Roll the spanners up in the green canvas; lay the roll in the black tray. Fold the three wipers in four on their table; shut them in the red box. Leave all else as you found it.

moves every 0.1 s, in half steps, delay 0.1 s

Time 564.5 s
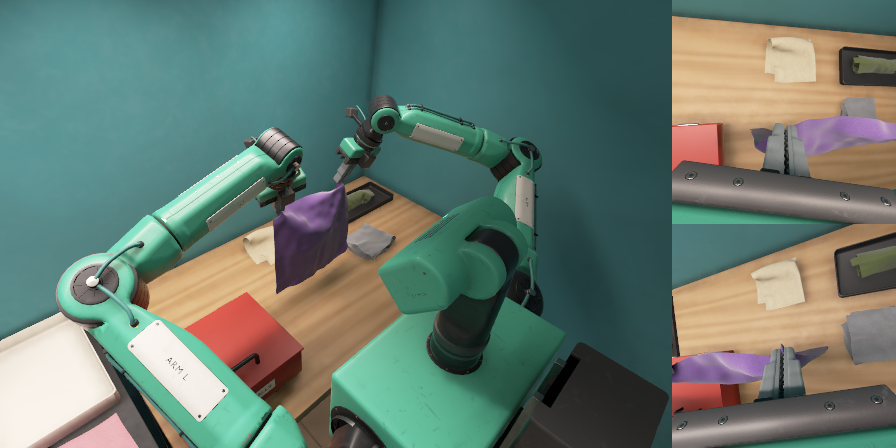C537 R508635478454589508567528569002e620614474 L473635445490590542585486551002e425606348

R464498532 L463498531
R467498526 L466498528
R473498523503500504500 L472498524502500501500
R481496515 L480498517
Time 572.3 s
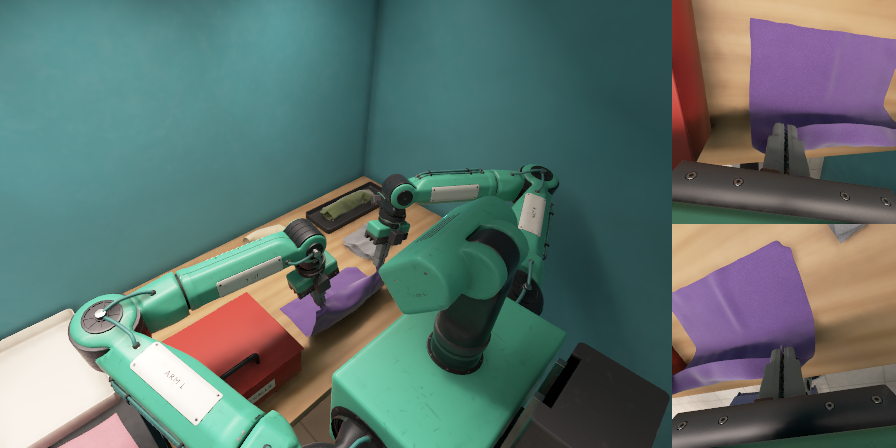C537 R538681448485597482585522548002e638631471 L499682414514598511579482559002e418631350

R477502524504514497500 L474504525500496504500
R479506525504514497500 L473504527500498504500
R479506525502514496500e476486508 L473506527500498504500
R480508523502514496500 L476508526502498505500
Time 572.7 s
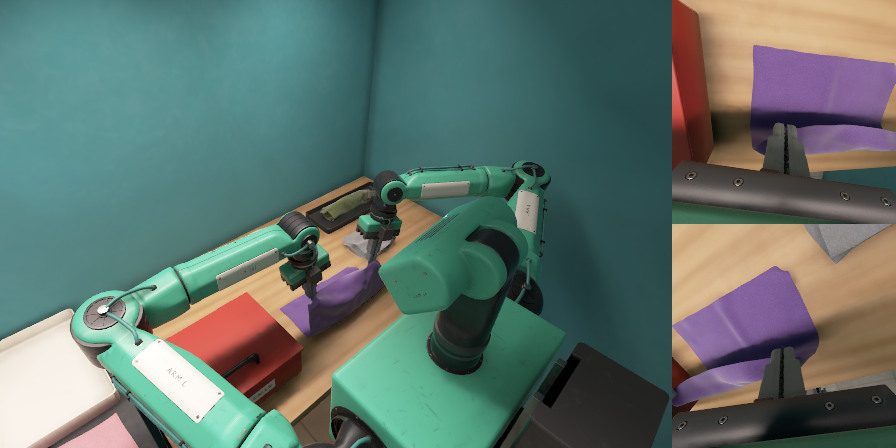C537 R533683454486598485590519540002e633629473 L494683420511599511578485560002e419630351

R480508522504514497500 L478510523502498505500
R482512518504514497500 L480512519500498504500
R485518517503514499500 L481518520500498504500
R485522517503512499500 L482522518500498504500
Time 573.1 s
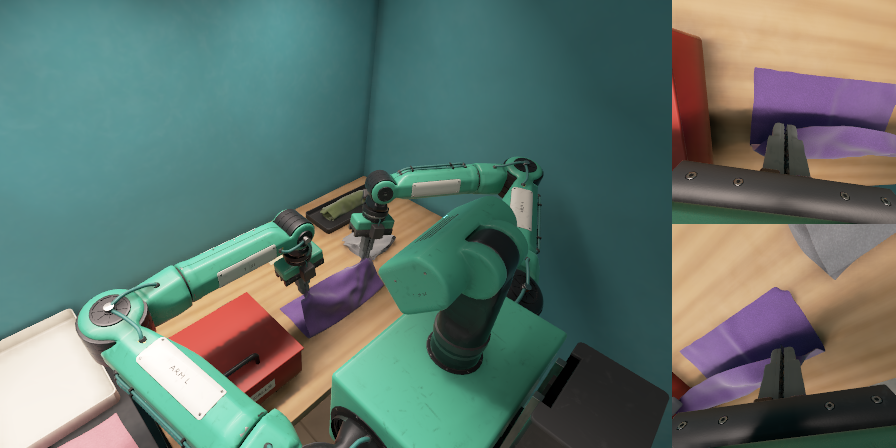C537 R530686458486598488594517531002e629628475 L489686425507599511578488561002e420631353

R485524517504512497500 L483526516500496504500
R486526515504514497500 L483526516502496505500
R488526512504514497500 L484526514
R489524513503512499500 L488526512500498504500
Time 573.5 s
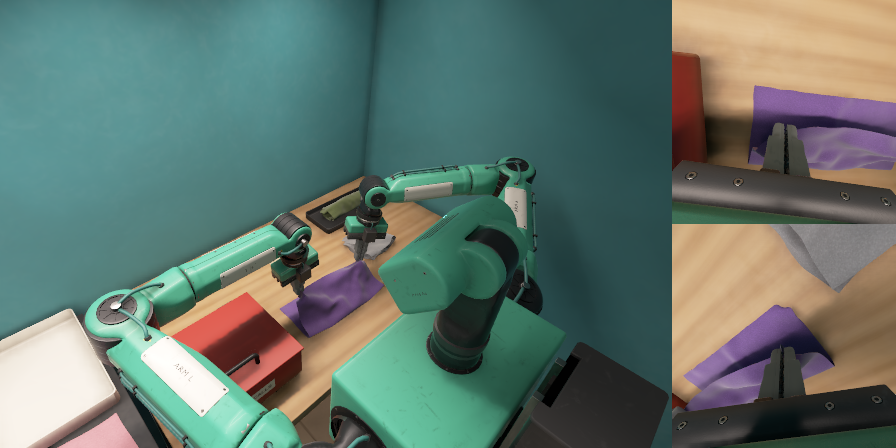C537 R527692462487599491597514522002e625629476 L486692429504599511577490563002e421634354

R490524511503512499500 L488526512500498504500
R490526511501510498500 L490524511
R491526509501508498500 L488526510501498503500
R491526509503508499500 L487528509
